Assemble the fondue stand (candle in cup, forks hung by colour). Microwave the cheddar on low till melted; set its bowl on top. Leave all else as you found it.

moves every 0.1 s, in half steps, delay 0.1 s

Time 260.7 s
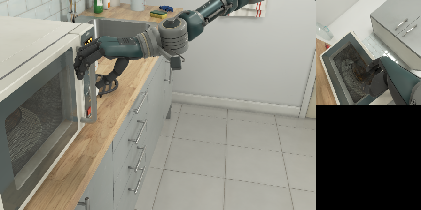C527 R465586446436577495431440460040t515519624i521574625m504575625r487575622l473577609e571538511

hold
hold
hold
hold
hold
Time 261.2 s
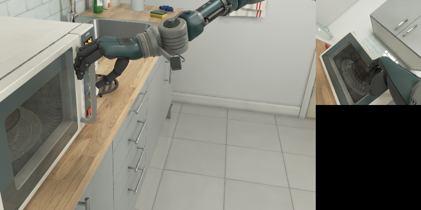C527 R465586446436577495431440460040t515519624i521574625m504575625r487575622l473577609e571538511

hold
hold
hold
hold
hold
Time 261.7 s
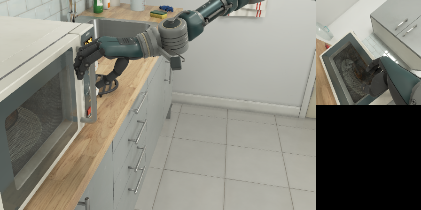C527 R465586446436577495431440460040t515519624i521574625m504575625r487575622l473577609e571538511

hold
hold
hold
hold
hold
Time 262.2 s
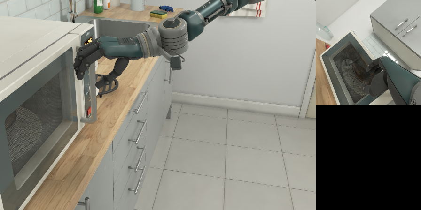C527 R465586446436577495431440460040t515519624i521574625m504575625r487575622l473577609e571538511

hold
hold
hold
hold
hold
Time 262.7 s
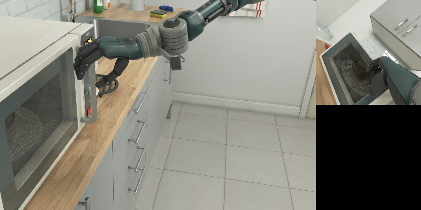C527 R465586446436577495431440460040t515519624i521574625m504575625r487575622l473577609e571538511

hold
hold
hold
hold
hold
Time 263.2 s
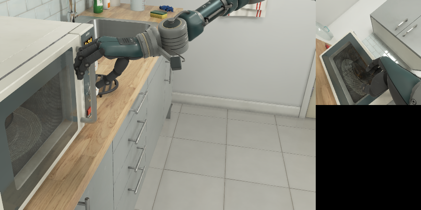C527 R465586446436577495431440460040t515519624i521574625m504575625r487575622l473577609e571538511

hold
hold
hold
hold
hold
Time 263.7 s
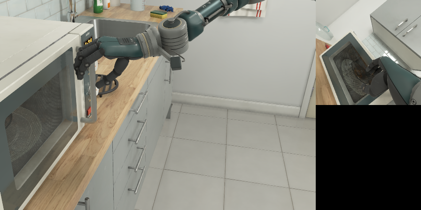C527 R465586446436577495431440460040t515519624i521574625m504575625r487575622l473577609e571538511

hold
hold
hold
hold
hold
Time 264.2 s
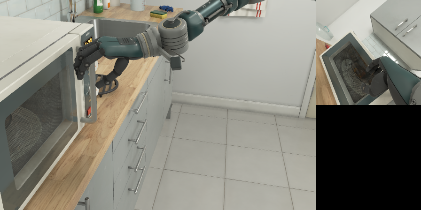C527 R465586446436577495431440460040t515519624i521574625m504575625r487575622l473577609e571538511

hold
hold
hold
hold
hold
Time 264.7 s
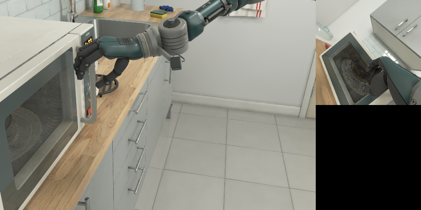C527 R465586446436577495431440460040t515519624i521574625m504575625r487575622l473577609e571538511

hold
hold
hold
hold
hold
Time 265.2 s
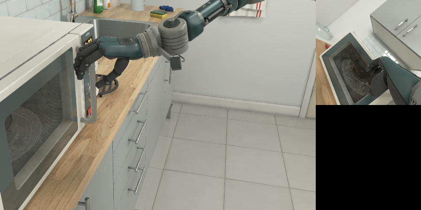C527 R465586446436577495431440460040t515519624i521574625m504575625r487575622l473577609e571538511

hold
hold
hold
hold
hold
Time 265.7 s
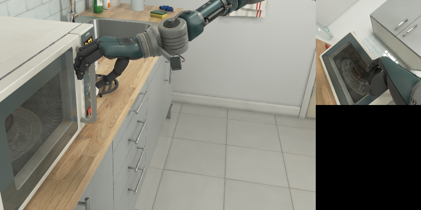C527 R465586446436577495431440460040t515519624i521574625m504575625r487575622l473577609e571538511

hold
hold
hold
hold
hold
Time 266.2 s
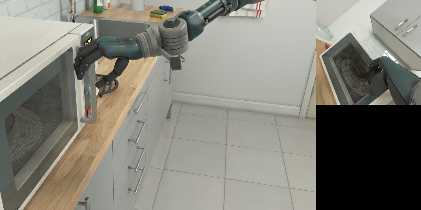C527 R465586446436577495431440460040t515519624i521574625m504575625r487575622l473577609e571538511

hold
hold
hold
hold
hold
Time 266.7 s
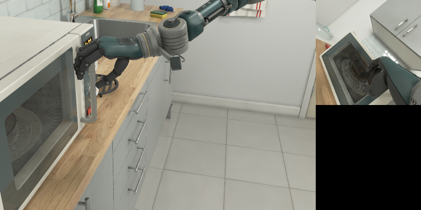C527 R465586446436577495431440460040t515519624i521574625m504575625r487575622l473577609e571538511

hold
hold
hold
hold
hold
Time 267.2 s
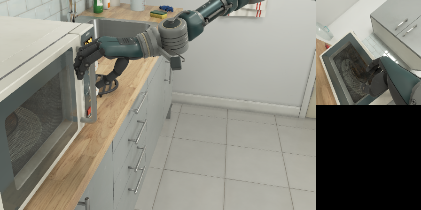C527 R465586446436577495431440460040t515519624i521574625m504575625r487575622l473577609e571538511

hold
hold
hold
hold
hold
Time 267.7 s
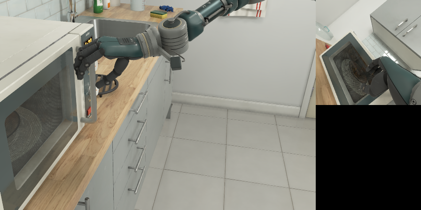C527 R465586446436577495431440460040t515519624i521574625m504575625r487575622l473577609e571538511

hold
hold
hold
hold
hold
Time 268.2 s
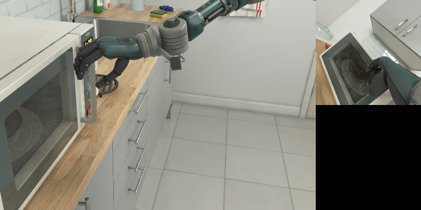C527 R465586446436577495431440460040t515519624i521574625m504575625r487575622l473577609e571538511

hold
hold
hold
hold
hold
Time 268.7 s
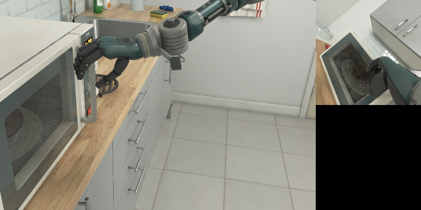C527 R465586446436577495431440460040t515519624i521574625m504575625r487575622l473577609e571538511

hold
hold
hold
hold
hold
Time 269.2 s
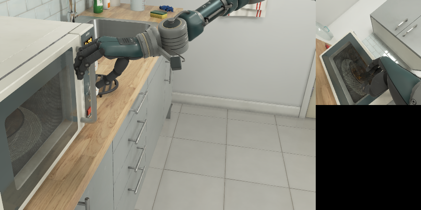C527 R465586446436577495431440460040t515519624i521574625m504575625r487575622l473577609e571538511

hold
hold
hold
hold
hold
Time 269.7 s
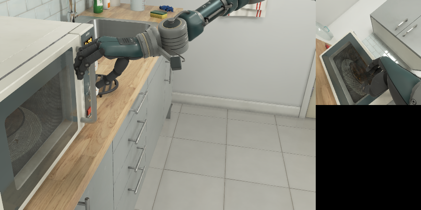C527 R465586446436577495431440460040t515519624i521574625m504575625r487575622l473577609e571538511

hold
hold
hold
hold
hold
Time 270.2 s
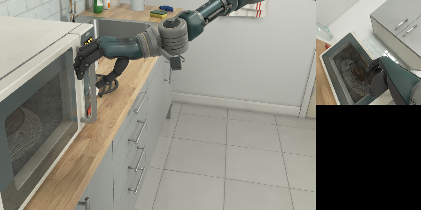C527 R465586446436577495431440460040t515519624i521574625m504575625r487575622l473577609e571538511

hold
hold
hold
hold
hold
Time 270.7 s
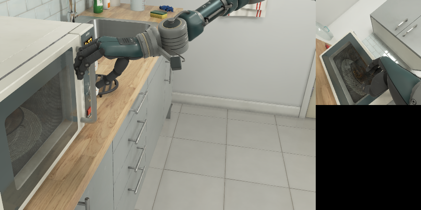C527 R465586446436577495431440460040t515519624i521574625m504575625r487575622l473577609e571538511

hold
hold
hold
hold
hold
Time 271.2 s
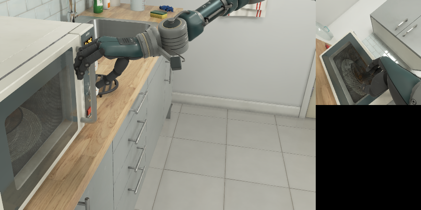C527 R465586446436577495431440460040t515519624i521574625m504575625r487575622l473577609e571538511

hold
hold
hold
hold
hold
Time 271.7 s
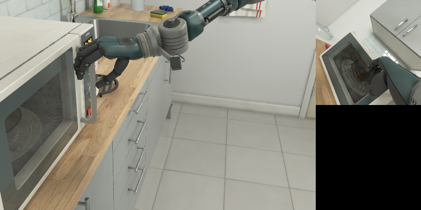C527 R465586446436577495431440460040t515519624i521574625m504575625r487575622l473577609e571538511

hold
hold
hold
hold
hold
